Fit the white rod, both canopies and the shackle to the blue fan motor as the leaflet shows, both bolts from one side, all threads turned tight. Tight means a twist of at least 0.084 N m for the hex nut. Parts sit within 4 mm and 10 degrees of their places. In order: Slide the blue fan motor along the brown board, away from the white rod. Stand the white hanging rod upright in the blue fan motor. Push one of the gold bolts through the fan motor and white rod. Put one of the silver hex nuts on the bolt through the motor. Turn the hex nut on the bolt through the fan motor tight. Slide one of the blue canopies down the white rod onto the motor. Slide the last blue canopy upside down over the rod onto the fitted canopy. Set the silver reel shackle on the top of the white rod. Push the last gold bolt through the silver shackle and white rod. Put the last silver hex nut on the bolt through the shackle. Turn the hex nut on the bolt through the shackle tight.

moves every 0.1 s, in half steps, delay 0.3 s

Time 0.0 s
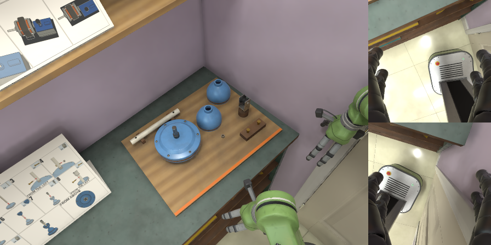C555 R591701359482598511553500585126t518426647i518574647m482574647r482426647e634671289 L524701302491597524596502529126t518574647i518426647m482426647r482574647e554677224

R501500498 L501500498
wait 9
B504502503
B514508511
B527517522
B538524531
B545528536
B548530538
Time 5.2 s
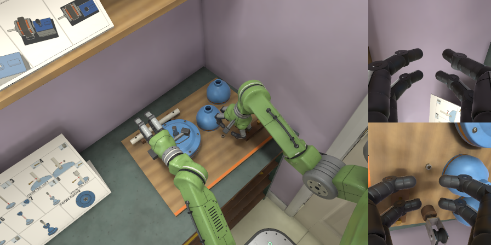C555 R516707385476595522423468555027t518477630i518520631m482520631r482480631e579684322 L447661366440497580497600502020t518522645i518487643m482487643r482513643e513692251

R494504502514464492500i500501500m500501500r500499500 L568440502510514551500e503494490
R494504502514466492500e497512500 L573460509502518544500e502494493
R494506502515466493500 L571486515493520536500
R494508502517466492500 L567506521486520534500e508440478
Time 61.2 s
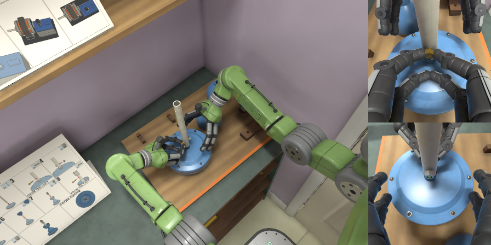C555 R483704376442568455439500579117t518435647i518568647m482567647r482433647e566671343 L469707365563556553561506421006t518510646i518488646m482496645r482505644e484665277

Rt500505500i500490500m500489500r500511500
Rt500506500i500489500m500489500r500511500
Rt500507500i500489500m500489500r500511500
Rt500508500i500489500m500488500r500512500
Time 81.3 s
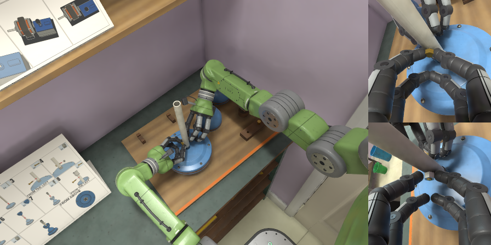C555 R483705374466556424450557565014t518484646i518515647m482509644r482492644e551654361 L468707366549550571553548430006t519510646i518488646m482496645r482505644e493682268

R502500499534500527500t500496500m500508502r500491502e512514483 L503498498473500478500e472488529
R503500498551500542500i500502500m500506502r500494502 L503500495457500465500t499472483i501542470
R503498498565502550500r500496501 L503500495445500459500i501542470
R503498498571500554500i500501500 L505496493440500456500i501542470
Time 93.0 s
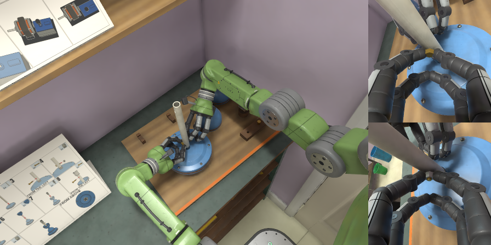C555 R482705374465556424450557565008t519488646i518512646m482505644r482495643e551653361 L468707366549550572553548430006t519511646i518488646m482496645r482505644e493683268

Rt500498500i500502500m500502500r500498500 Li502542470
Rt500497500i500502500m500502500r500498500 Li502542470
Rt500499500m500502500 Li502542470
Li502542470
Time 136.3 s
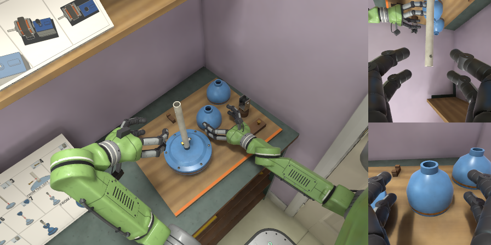C555 R507711398439518578579500562107t519438647i518562647m482562647r482438647e603694299 L459646344544558569416500554056t518536646i518464646m482464646r482536646e475666273

R478508530
R478508527
R481506525
R490504516
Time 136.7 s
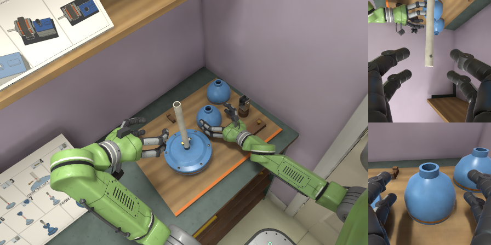C555 R503713403440518578579501561107t519438647i518562647m482562647r482438647e598695303 L459646344544558569416500554056t518536646i518464646m482464646r482536646e475666273

hold
hold
Rt500506500i500497500m500498500r500502500
Rt500508500i500495500m500496500r500504500
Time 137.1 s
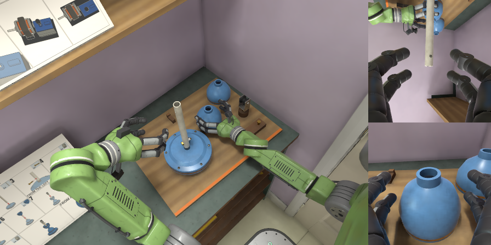C555 R499714408440518578579501561107t519438647i518562647m482562647r482438647e593696307 L459646344544558569416500554056t518536646i518464646m482464646r482536646e475666273

Rt500506500i500495500m500496500
Rt500502500i500495500m500496500r500504500
Ri500495500m500496500r500504500
Ri500495500m500496500r500504500
Rt500501500i500495500m500495500r500504500
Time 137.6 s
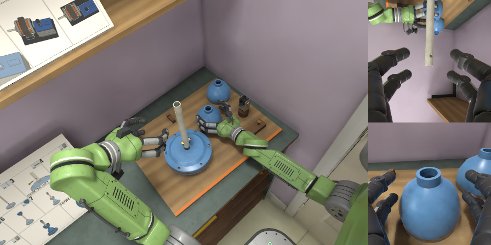C555 R499715408440518578579501561098t519444647i518558647m482559647r482441647e593696307 L459645344544558569416500554056t518536646i518464646m482464646r482536646e475666273

Rt500503500i500495500m500495500r500504500
Ri500495500m500495500r500505500
Rt500503500i500495500m500501500r500499500
Rt500503500i500495500m500501500r500499500
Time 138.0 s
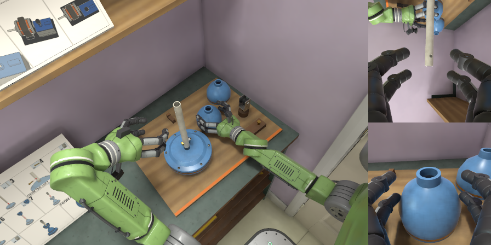C555 R499715408440518578579501561090t519445647i518552646m482554647r482446647e593696307 L459645344544558569416500554056t518536646i518464646m482464646r482536646e475666273

Rt500503500i500495500
Rt500503500i500495500
Rt500503500i500495500
Rt500503500i500495500
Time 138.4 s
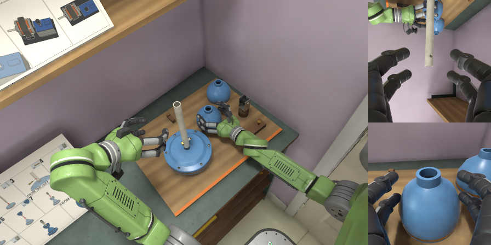C555 R499715408440518578579501561081t519449647i518546646m482554647r482446647e593696307 L459645344544558569416500554056t518536646i518464646m482464646r482536646e475666273

Ri500495500
Rt500502500i500495500
Rt500502500i500495500
Ri500495500
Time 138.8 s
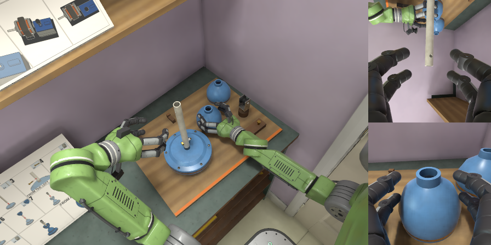C555 R499715408440518578579501561071t519453647i518540646m482554647r482446647e593696307 L459645344544558569416500554056t518536646i518464646m482464646r482536646e475666273

Rt500502500i500495500
Rt500503500i500495500
Rt500503500i500495500
Rt500504500i500495500
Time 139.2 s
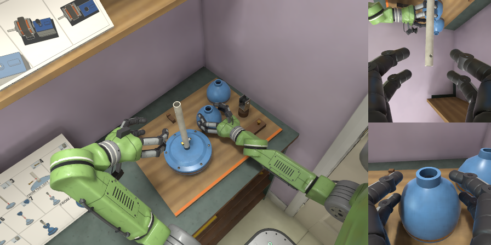C555 R499715408440518578579501561063t519455647i518535646m482554647r482446647e593696307 L459645344544558569416500554056t518536646i518464646m482464646r482536646e475666273

Rt500505500i500495500
Rt500505500i500495500
Rt500505500i500495500
Rt500505500i500495500
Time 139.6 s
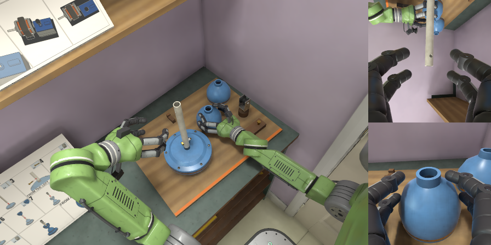C555 R499715408440518578579501561054t519459647i518529647m482554647r482446647e593696307 L459645344544558569416500554056t518536646i518464646m482464646r482536646e475666273

Rt500505500i500495500
Rt500505500i500495500
Rt500505500i500501500
Rt500505500i500501500
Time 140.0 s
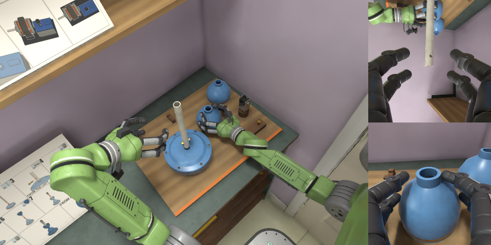C555 R499715408440518578579501561043t519464647i518524647m482554647r482446647e593696307 L459645344544558569416500554056t518536646i518464646m482464646r482536646e475666273

Rt500505500
Rt500505500
Rt500505500
Rt500501499i500497499m500498500r500502500
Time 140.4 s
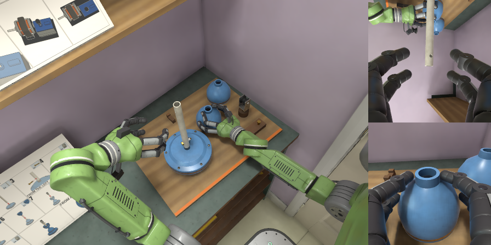C555 R499715408440518578579501561035t519471647i518522647m482554647r482445647e593696307 L459645344544558569416500554056t518536646i518464646m482464646r482536646e475666273

Rt500511496i500480493m500479500r500521500
Rt500523491i500464483m500460495r500540496
Rt500531485i500457474m500450488r500551489
Ri500458475m500452489
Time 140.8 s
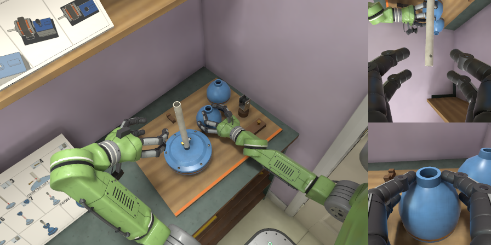C555 R499715408440518578579501561032t519475647i518523647m482554647r482446647e593696307 L459645344544558569416500554056t518536646i518464646m482464646r482536646e475666273

Rt500530486
Rt500529486
hold
hold
R502476499
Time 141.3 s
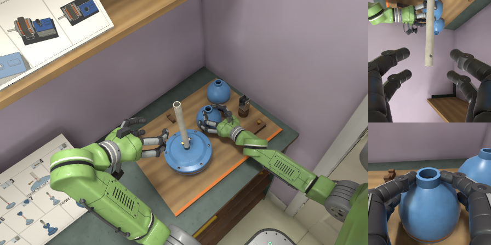C555 R499714408440518578579501561027t519477646i518520646m482550647r482449647e593696308 L459645344544558569416500554056t518536646i518464646m482464646r482536646e475666273

R502450499
R492426499501494502500
R483418498500488500500
R475408497499482498500
R471402495499478498500
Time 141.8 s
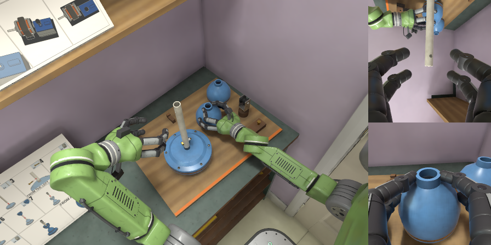C555 R499708408440518578579500561027t519477646i518520646m482550647r482449647e593694307 L459646344544558569416500554056t518536646i518464646m482464646r482536646e475666273

R469398494499476498500
R471396492500474497500
R474396490502472499500
R477396487500470500500
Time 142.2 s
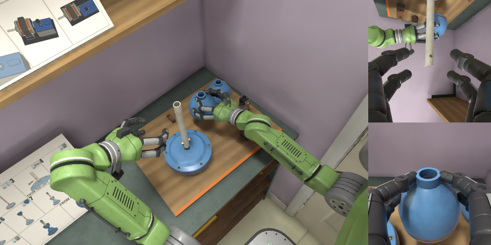C555 R493688407430520568570500572027t519477646i518520646m482550647r482449647e591686310 L459645344544558569416500554056t518536646i518464646m482464646r482536646e475666273

R482398486499470498500
R483398485499470498500
R486400483497470500500
R490402480498468501500e468466553
